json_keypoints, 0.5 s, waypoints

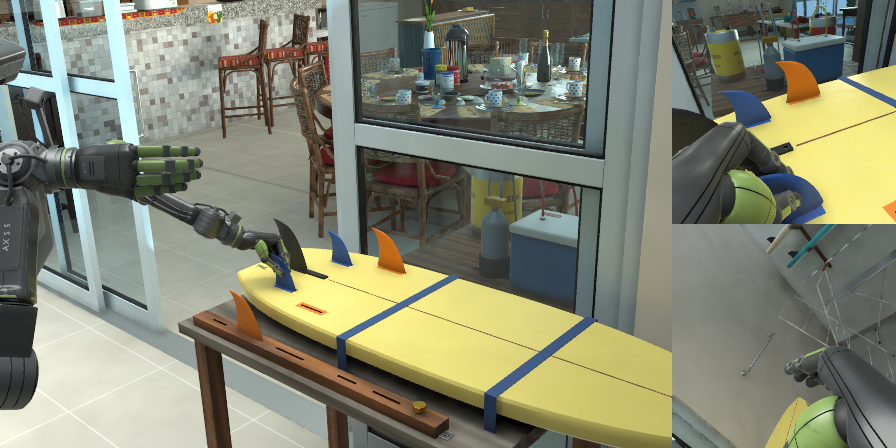R 409 -335 1355, 85 51 -13, 52 -85 11, 96, tips 15 -12 123, 21 106 124, 4 106 125, -13 107 122, -28 104 102. L 594 340 868, 42 -37 -82, -82 -54 -18, 0, tips 16 -39 124, 22 -53 127, 3 -51 124, -13 -47 122, -27 -49 109. Base. Camera 501 -1487 1630, 12 94 -33, 99 -14 -5
{"right": {"points": [307.2, -395.9, 1370.5, 379.3, -285.9, 1348.8, 439.6, -384.3, 1361.0], "thumb": [14.9, -12.0, 123.1], "index": [21.1, 105.6, 124.2], "middle": [3.9, 106.3, 125.3], "ring": [-12.5, 106.7, 121.6], "little": [-28.2, 104.3, 102.2]}, "left": {"points": [542.7, 384.5, 967.2, 585.4, 334.2, 866.5, 601.8, 345.0, 870.0], "thumb": [15.8, -38.5, 123.8], "index": [21.8, -53.5, 126.6], "middle": [3.2, -51.1, 123.9], "ring": [-13.2, -47.4, 122.2], "little": [-27.4, -49.4, 109.0]}, "base": [0.0, 0.0, 0.000]}

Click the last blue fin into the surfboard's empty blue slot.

{"right": {"points": [307.0, -396.2, 1370.3, 379.1, -286.2, 1348.6, 439.4, -384.5, 1360.9]}, "left": {"points": [548.3, 377.9, 995.8, 579.8, 319.9, 892.7, 619.2, 345.9, 901.3], "thumb": [15.7, -22.9, 123.5], "index": [21.4, -70.9, 125.1], "middle": [3.4, -65.9, 124.9], "ring": [-13.7, -65.3, 122.5], "little": [-27.4, -67.9, 109.4]}, "base": [-0.1, 0.0, 0.000]}
